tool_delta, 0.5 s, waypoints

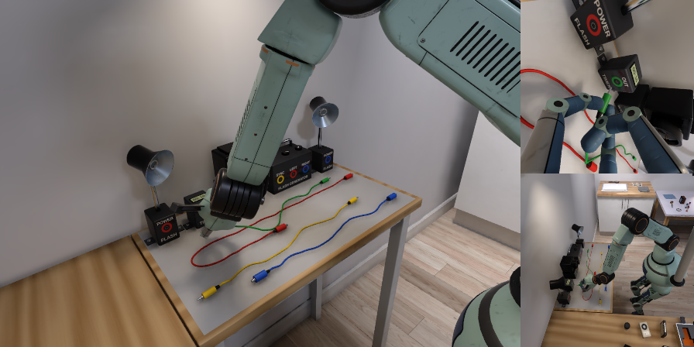R -137 424 622, -32 64 70, 46 -54 71, 13, tips 0 -15 138, -18 -10 95, -6 6 145. Base. Camera 494, -3 46 89, 100 6 0

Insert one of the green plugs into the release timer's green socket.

R490500519474476516487t500511493i500500500m506486493
